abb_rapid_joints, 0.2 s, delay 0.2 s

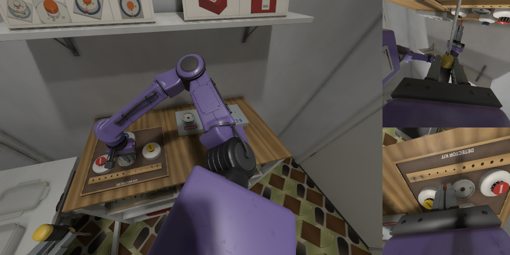R joints 120 44 50 113 -54 -78 130, 459 -183 110, 1 0 -100, 76 65 1, 7. L joints 79 74 76 122 14 -47 -103, 396 81 194, 0 -100 -6, 100 0 0, 29. Torso joints 803. Base. Head -62 49. Camera 86 -69 646, 30 -58 -76, -89 -46 0
T_ROB_R: MoveAbsJ [120.4,44.5,50.3,113.4,-54.3,-78.2,130.2], vmax, fine, tool0;
T_ROB_R: g_MoveTo 6.6;
T_ROB_L: MoveAbsJ [79.2,73.5,76.0,121.8,14.0,-47.3,-102.8], vmax, fine, tool0;
T_ROB_L: g_MoveTo 28.5;
Set_torso [803.5];
Set_base [0.0,0.0,0.0];
Set_head [-62.5,49.1];

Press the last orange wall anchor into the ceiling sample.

T_ROB_R: MoveAbsJ [130.3,70.7,41.2,126.4,-59.9,-89.0,125.8], vmax, fine, tool0;
T_ROB_R: g_MoveTo 0.0;
T_ROB_L: MoveAbsJ [79.2,73.5,76.0,121.8,14.0,-47.2,-102.9], vmax, fine, tool0;
T_ROB_L: g_MoveTo 0.0;
